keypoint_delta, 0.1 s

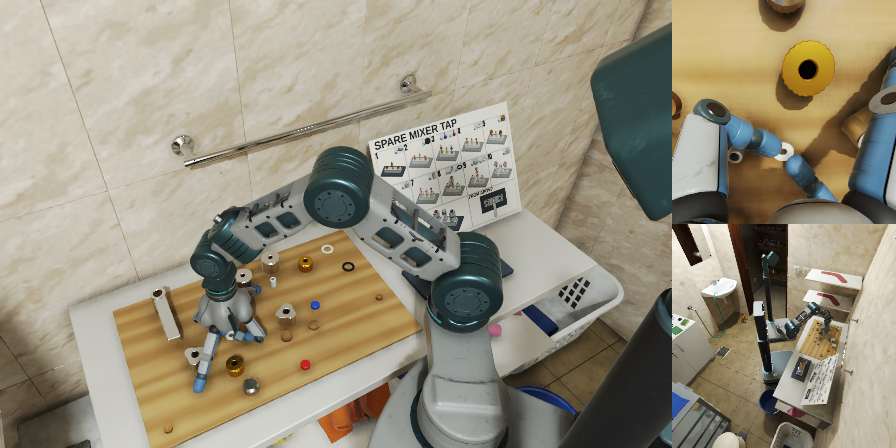R -207 919 652, 0 100 0, -95 0 32, 13, tips 0 -16 127, 130 0 132, 0 16 127, -130 0 132. Base. Camera 916, 1 67 74, 100 -2 0

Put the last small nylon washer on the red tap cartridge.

R500498501489500504514500495t500502499i492500508m500497498r507500507 B500500500
